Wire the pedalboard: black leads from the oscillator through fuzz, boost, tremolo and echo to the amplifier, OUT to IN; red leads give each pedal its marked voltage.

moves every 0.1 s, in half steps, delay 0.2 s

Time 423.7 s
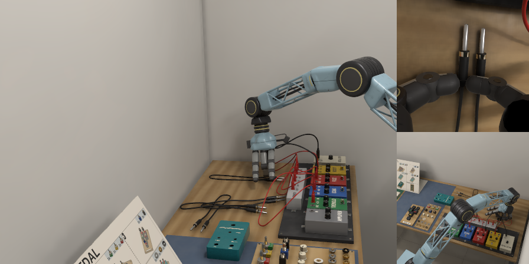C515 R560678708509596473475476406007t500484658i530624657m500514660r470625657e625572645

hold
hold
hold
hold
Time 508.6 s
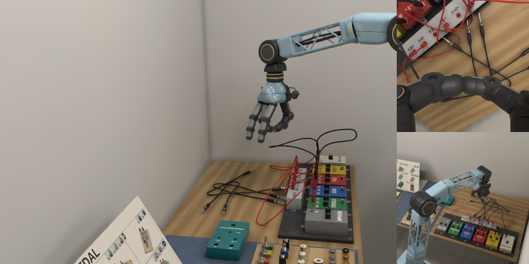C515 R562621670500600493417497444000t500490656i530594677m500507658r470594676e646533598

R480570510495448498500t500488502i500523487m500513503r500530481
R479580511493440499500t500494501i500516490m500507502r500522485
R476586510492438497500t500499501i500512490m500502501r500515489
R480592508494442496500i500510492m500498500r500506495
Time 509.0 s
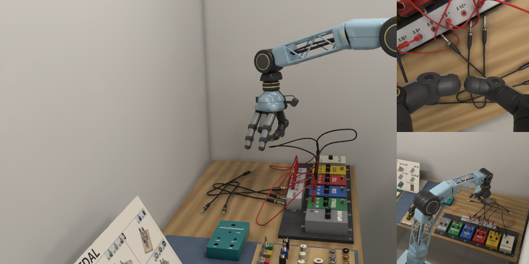C515 R560631671503600491435495425008t500483657i530612667m500514659r470610668e641536602

R490600506497450497500t500502500
R502600504497464499500t500502500
R514592503499480498500m500499500r500503498
R519574499m500499500e487512505
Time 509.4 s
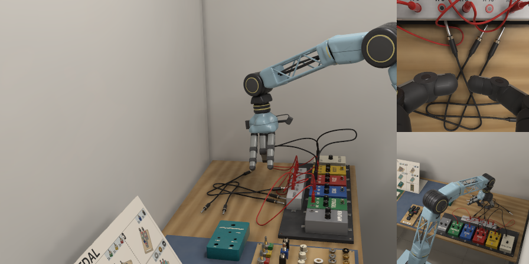C515 R556651673511599488472492404011t500482658i530624657m500516660r470623658e632544611

R516556498t500501500r500502498e491506499
R510536498m500499500
R506514500t500501500m500499500
hold
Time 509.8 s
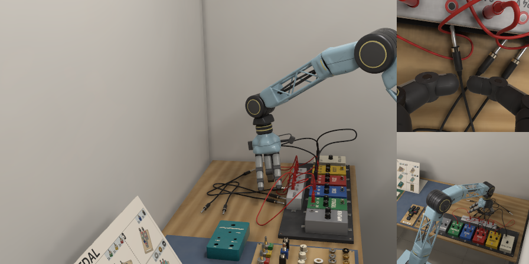C515 R559668673513599489481491402008t500483658i530625657m500515660r470625657e629548614

R500498500
hold
hold
R497510503490496502500
R494520507482494503500
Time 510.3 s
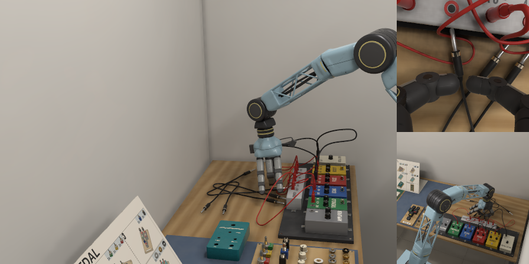C515 R560671673512599489481491402007t500484658i530625657m500514660r470625657e629548614

R497524508486496504500
R498518501
R501516497
R501516502
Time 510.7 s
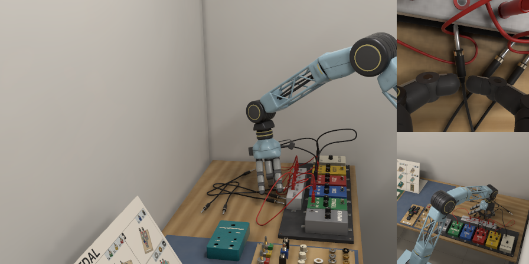C515 R559674674511598481484483403007t500484658i530625657m500514660r470625657e628551619

R501510502
R502504499
hold
R500500500
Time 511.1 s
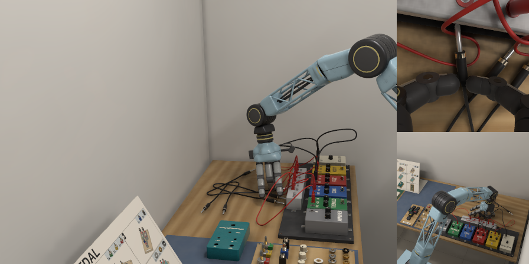C515 R559677673511598481484483403007t500484658i530625657m500514660r470625657e627552620

hold
Rm500499501
hold
hold
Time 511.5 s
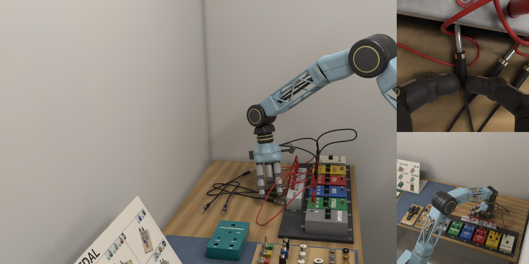C515 R559677673510598481484483403007t500484658i530625657m500514660r470625657e627552620

R499498498
Rt500503500
Rt500501499i500499501m500497498
Rt500503498i500495504m500494497r500496504
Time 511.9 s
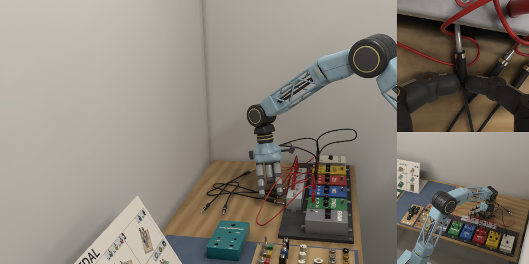C515 R559677673510598481484483403007t500484658i530625657m500514661r470625657e627552620

Rt500504498i500493506m500492496r500493506
Rt500504497i500493506r500493506
Rt500505497i500492506r500492506
Ri500492506r500492506
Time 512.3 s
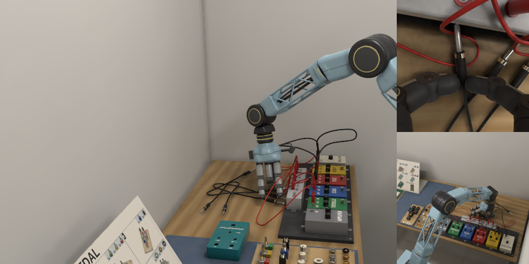C515 R559677673510598481484483403006t500484658i530621660m500513660r470622660e627552620

Ri500492506r500492506
R500498500i500492505r500492505
R500492500i500492505r500492505
R502482499i500492505r500492505
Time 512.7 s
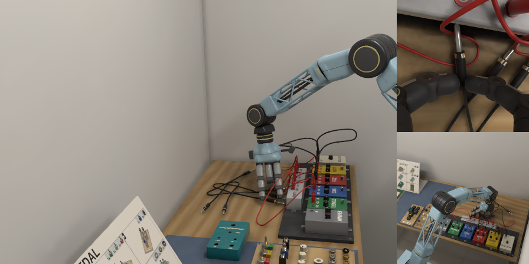C515 R559677673510598481484483403006t500484658i530612667m500513660r470612667e627552620

R502470499i500492505r500492504
R502470499i500493504m500492496r500494503
R500482500t500506496i500496502m500491495r500496502
Rt500504497m500494497r500495502
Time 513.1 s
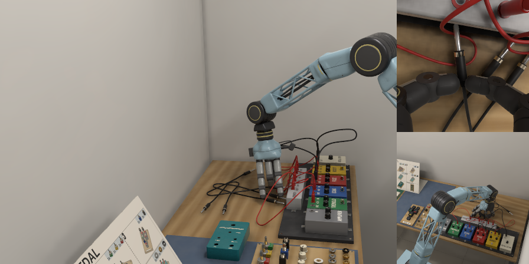C515 R559673673510598481484483403006t500484658i530603673m500513660r470603673e628551619

Rt500503498m500496498r500496501
Ri500501499r500500499
R496496500501502502500r500504498
R482486499506504510500i500502498r500505498
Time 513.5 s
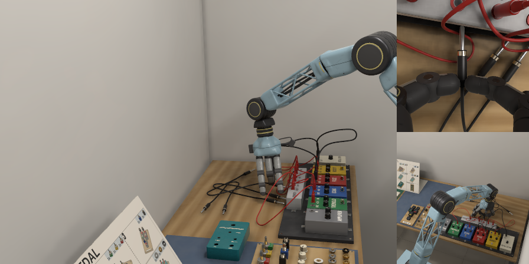C515 R559671673510598481484483403005t500484658i530599675m500512660r470596676e629550619

R474474494513508521500
R473462487517512530500m500495498
R482454482519514535500t500504498i500499501m500494497r500498501
R490452476519514540500t500505497i500497502m500493496r500496502
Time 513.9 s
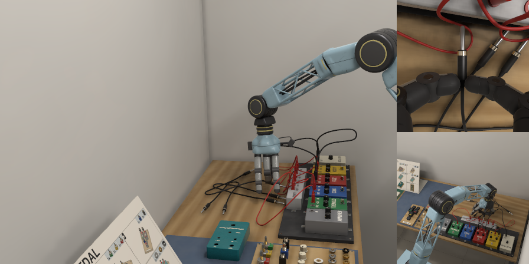C515 R555668673502599485482486403005t500484658i530600674m500512660r470601673e632547616

R502462473516512534500i500496502m500492496r500495502
R519486477512508523500t500506496i500496502m500491495r500496502
R530506483507504512500t500505497i500497501m500492496
R535508490t500504498i500497501m500495498r500498501
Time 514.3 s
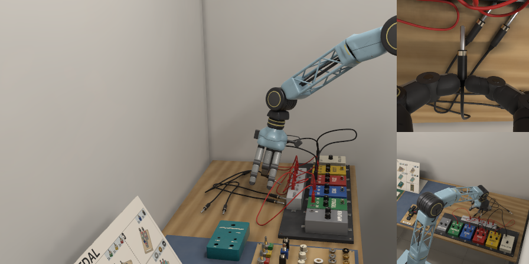C515 R552659668476597500475493403005t500484658i530598675m500512660r470598675e646535606

R531500491t500503498i500501500m500496498r500501500
R521494493i500504498r500504498
R516490496i500505498r500505498
R514490496i500505498r500505498
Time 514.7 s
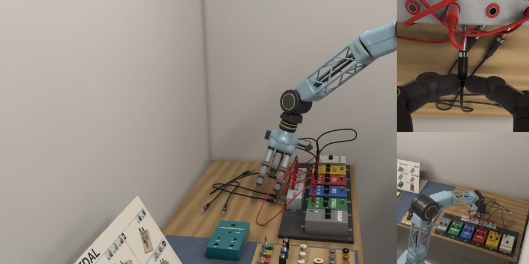C515 R559660665471596503473495404005t500484658i530595676m500513661r470596676e654531602

R516490496498498494500
R516492496494498485500
R512494497493500477500e471510497
R506496500493500473500i500500499m500494497r500501499
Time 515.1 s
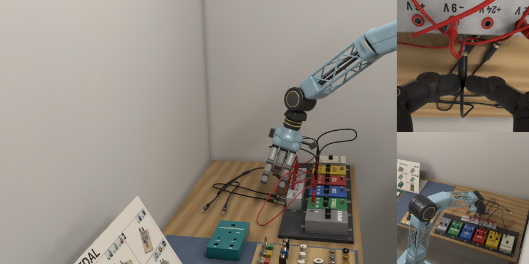C515 R562658664472596503474495404005t500485658i530602673m500513661r470602673e656529601

R500498500492498471500t500504498i500499500m500493496r500500499
R501498502491498469500i500497501m500492496r500498501
R500498500491498469500t500505498i500496502m500491495r500495502
R499498498492498471500t500506497i500495502r500494503
